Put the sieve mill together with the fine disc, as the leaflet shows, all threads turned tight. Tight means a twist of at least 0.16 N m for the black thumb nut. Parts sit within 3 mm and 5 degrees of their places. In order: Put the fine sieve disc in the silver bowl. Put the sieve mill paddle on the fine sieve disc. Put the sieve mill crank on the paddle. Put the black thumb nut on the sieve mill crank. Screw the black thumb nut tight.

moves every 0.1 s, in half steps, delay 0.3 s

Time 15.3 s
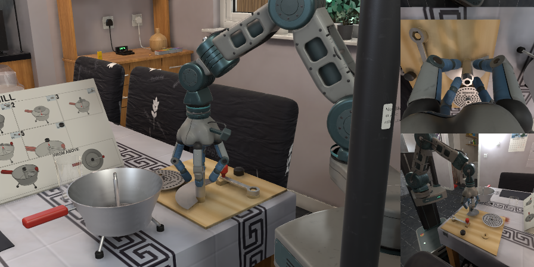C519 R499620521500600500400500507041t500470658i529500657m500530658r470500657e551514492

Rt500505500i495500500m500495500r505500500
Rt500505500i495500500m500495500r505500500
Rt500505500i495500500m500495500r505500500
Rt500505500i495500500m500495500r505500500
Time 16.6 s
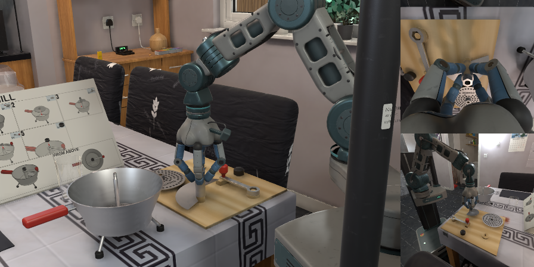C519 R499620521500600500400500507018t500482656i519500657m500519657r481500657e551514492

R500436500
R500420500
R495406494
R485394487
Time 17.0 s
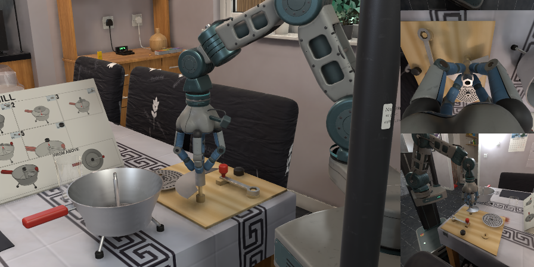C519 R499610521500600500400500507018t500482656i519500657m500519657r481500657e554512490

R467396474
R447410457499500498500
R429434443
R415460433
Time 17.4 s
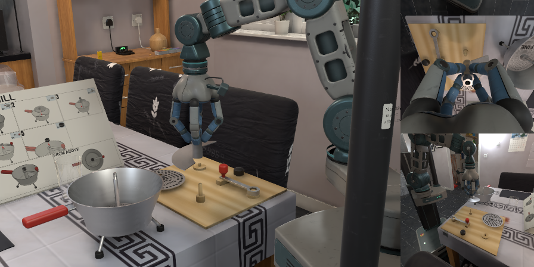C519 R497590520499600500400499507018t500482656i519500657m500519657r481500657e559508486

R410480426
R406492424
R408498423
R409502425e424524477
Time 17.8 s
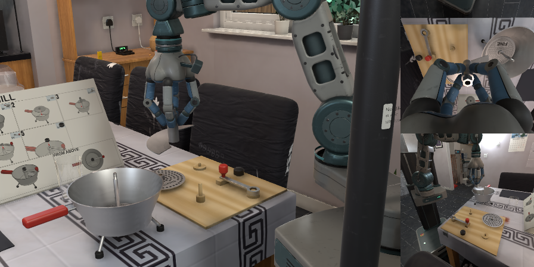C519 R482578507500600500400500507018t500482656i519500657m500519657r481500657e550509482

R420504433
R435506445
R454510462
R471514477
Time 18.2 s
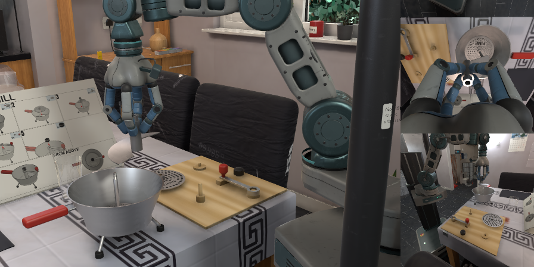C519 R462577491501600500400501507018t500482656i519500657m500519657r481500657e534513477

R487512491
R496504497
hold
hold
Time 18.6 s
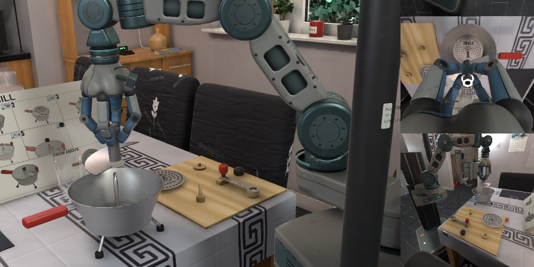C519 R453580484501600500400501507018t500482656i519500657m500519657r481500657e524516473

hold
R500510500
R498522501
R498530501
R501530502499498503500
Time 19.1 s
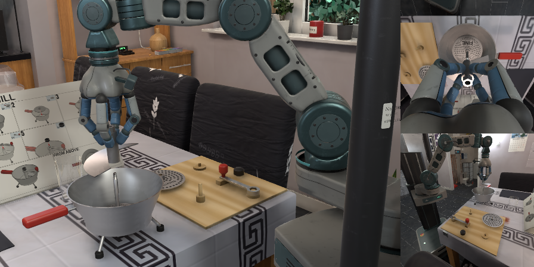C519 R453580484500600500400500507018t500482656i519500657m500519657r481500657e524516473

R503530501500498504500
R503530501t500519490i468501479m500467478r531501480
R502536499502500504500
R502544499500500504500
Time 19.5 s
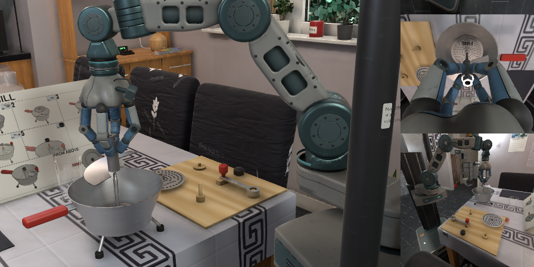C519 R452586484500600500400500506018t500482656i519500657m500519657r481500657e524517473

R504556498500500504500i468501479r531501480
R502566499i468501479r531501480
R500566500499500503500i468501479r531501480
R500556500i468501479r531501479
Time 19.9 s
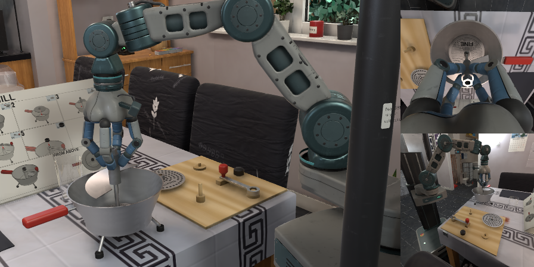C519 R453594484497600500400497506018t500482656i519500657m500519657r481500657e525517474

R500538500
R500522500i468501479r531501480
R502510499i468501479r531501480
Ri468501479r531501480
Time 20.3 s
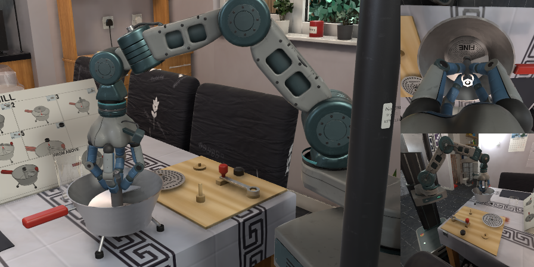C519 R453607484496600500400496506018t500482656i519500657m500519657r481500657e523520475

R500500500i468501479r531501480
Ri468501479r531501480
Ri468501479r531501480
Rt500510495i483501491m500482490r517501491
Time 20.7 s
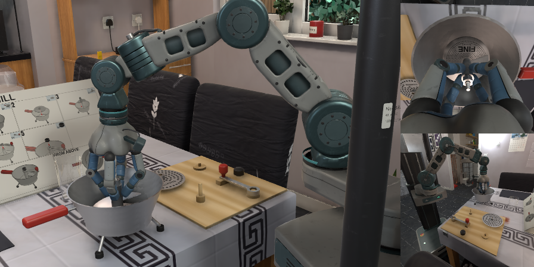C519 R453611484495600500400496506018t500482656i519500657m500519657r481500657e523520475

R500502500t500501500i500500499m500500499r501500500
Rt500498500i502500500m500502500r498500500
Rt500496500i504500500m500504500r496500500
R500492500t500489500i511500500m500510500r490500500
R500474500t500481500i519500500m500518500r481500500
R503448501t500485500i515500500m500514500r485500500
R508426503t500492500i508500500r491500500
